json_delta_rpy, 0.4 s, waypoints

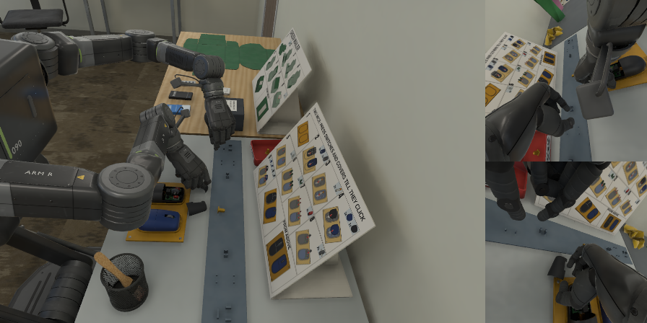R 436 94 820, -8 4 -100, 89 -46 -9, 16, tips 17 25 106, 17 69 108, 6 43 74, -10 40 66, -21 39 60. L 497 187 903, 0 0 -100, -37 93 0, 6, tips 15 -32 124, 15 -62 125, 7 -44 74, -10 -40 66, -21 -39 60. Base. Camera 525 -576 1493, 6 76 -65, 100 -2 7

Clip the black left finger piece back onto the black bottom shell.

{"right": {"position": {"x": 0.1, "y": 0.5, "z": -4.2}, "rotation": {"roll": -0.5, "pitch": -1.0, "yaw": 1.2}, "thumb": {"thumb_x": -0.1, "thumb_y": 0.4, "thumb_z": -0.2}, "index": {"index_x": -0.3, "index_y": -0.2, "index_z": 0.1}, "middle": {"middle_x": -0.1, "middle_y": 0.0, "middle_z": 0.6}, "ring": {"ring_x": -0.1, "ring_y": -0.1, "ring_z": -0.2}, "little": {"little_x": 0.2, "little_y": 0.1, "little_z": 0.0}}, "left": {"thumb": {"thumb_x": 0.1, "thumb_y": 0.2, "thumb_z": 0.0}, "index": {"index_x": -0.3, "index_y": 0.1, "index_z": -0.1}, "middle": {"middle_x": -0.1, "middle_y": -0.1, "middle_z": -0.6}, "ring": {"ring_x": -0.1, "ring_y": 0.0, "ring_z": -0.4}, "little": {"little_x": 0.2, "little_y": 0.0, "little_z": 0.1}}, "base": {"forward": -0.1, "left": 0.1, "turn_left": 0.0}}
